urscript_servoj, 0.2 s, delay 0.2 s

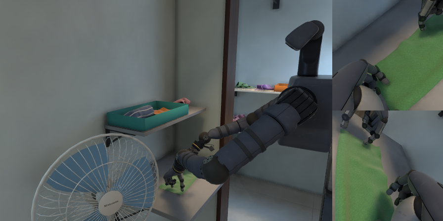R joints 49 24 -73 64 80 -29 -38, 617 -57 790, 16 10 -98, 50 85 17, 34, tips 15 13 124, 15 81 126, 6 43 75, -10 40 66, -22 39 59. L joints 43 36 -70 84 41 -47 43, 562 135 788, -13 -15 -98, -97 21 10, 34, tips 15 -13 124, 15 -81 125, 7 -44 74, -10 -40 66, -22 -39 60. Torso joints 764. Base. Camera 19 1109 1419, 52 -83 -21, -85 -53 0
servoj([0.8566, 0.4275, -1.2727, 1.1165, 1.4027, -0.4996, -0.6610]) # right
rq_move(166) # right
set_thumb([0.015, 0.013, 0.124]) # right
set_index([0.015, 0.081, 0.126]) # right
set_middle([0.006, 0.043, 0.075]) # right
set_ring([-0.010, 0.040, 0.066]) # right
set_little([-0.022, 0.039, 0.059]) # right
servoj([0.7582, 0.6250, -1.2161, 1.4649, 0.7155, -0.8137, 0.7573]) # left
rq_move(166) # left
set_thumb([0.015, -0.013, 0.124]) # left
set_index([0.015, -0.081, 0.125]) # left
set_middle([0.007, -0.044, 0.074]) # left
set_ring([-0.010, -0.040, 0.066]) # left
set_little([-0.022, -0.039, 0.060]) # left
set_torso([0.764])
set_base([0.000, 0.000, 0.0000])

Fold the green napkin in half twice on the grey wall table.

servoj([0.8555, 0.4281, -1.2709, 1.1171, 1.4008, -0.5009, -0.6615]) # right
set_middle([0.006, 0.043, 0.074]) # right
set_ring([-0.010, 0.041, 0.066]) # right
set_little([-0.021, 0.039, 0.059]) # right
servoj([0.7596, 0.6235, -1.2156, 1.4584, 0.7178, -0.8111, 0.7533]) # left
set_middle([0.007, -0.044, 0.075]) # left
set_little([-0.021, -0.039, 0.060]) # left
set_base([0.000, 0.000, -0.0002])
